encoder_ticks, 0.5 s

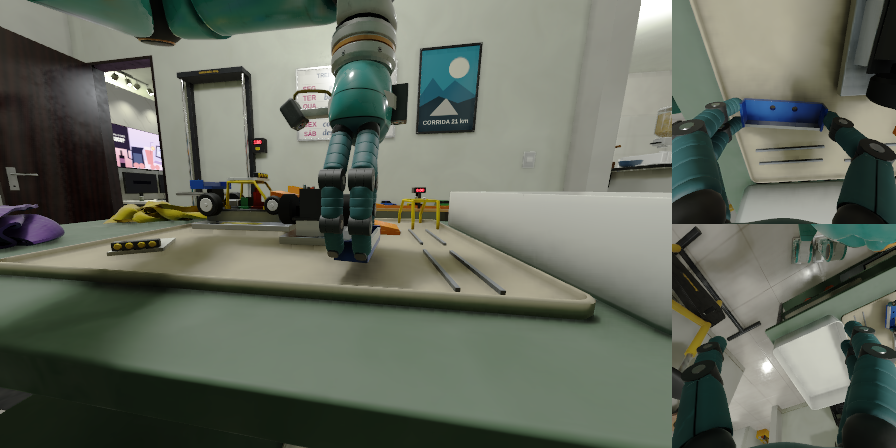R joints 37 141 39 103 -27 108 141, 291 -232 1178, 0 0 -100, 0 100 0, 126, tips 0 -75 146, 12 74 147, -12 74 147. L joints 137 78 -93 134 -72 79 100, 373 162 895, 0 0 -100, 95 30 0, 88, tips 0 52 146, 12 -53 147, -12 -53 147. Torso joints 355. Base. Head 34 9. Camera 168 52 935, 82 56 -15, 56 -83 0
2466,3657,2495,3221,1740,3278,3649,126,0,-75,146,12,74,147,-12,74,147,3604,2934,995,3575,1231,2943,3182,88,0,52,146,12,-53,147,-12,-53,147,355,0,0,2048,2439,2147

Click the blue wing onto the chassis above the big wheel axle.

2466,3657,2495,3222,1740,3277,3649,126,0,-75,146,12,74,147,-12,74,147,3640,3008,1063,3497,1325,3068,2714,72,0,18,141,12,-26,145,-12,-27,145,355,0,0,2048,2437,2147
